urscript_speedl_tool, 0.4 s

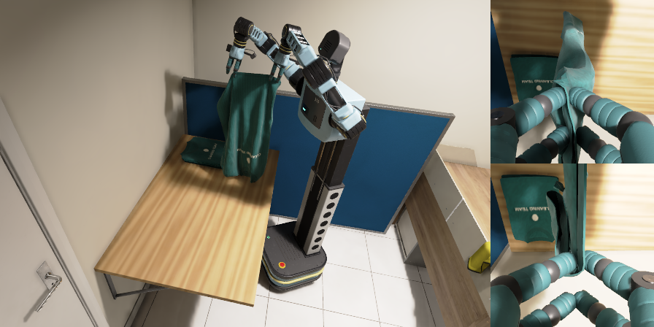R -22 566 1427, -21 98 4, -19 0 -98, 1, tips 18 -4 129, 19 13 132, -19 8 130, -19 -4 127. L 188 566 1387, -20 98 3, -18 0 -98, 0, tips 19 4 132, 19 -11 132, -19 -7 132, -19 9 131. Base. Camera 1259, 5 62 78, 100 -8 0

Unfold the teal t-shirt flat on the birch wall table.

speedl(in_tool([0.009, 0.040, 0.041, 0.00, 0.06, 0.00]), a=5) # right
rq_move(255) # right
set_thumb([0.000, 0.000, 0.000]) # right
set_index([0.000, 0.000, 0.000]) # right
set_middle([0.000, 0.000, 0.000]) # right
set_ring([0.000, 0.000, 0.000]) # right
speedl(in_tool([0.008, 0.039, 0.041, 0.00, 0.04, 0.00]), a=5) # left
rq_move(255) # left
set_thumb([0.000, 0.000, 0.000]) # left
set_index([0.000, 0.000, 0.000]) # left
set_middle([0.000, 0.000, 0.000]) # left
set_ring([0.000, 0.000, 0.000]) # left
set_base([0.000, 0.000, 0.000])
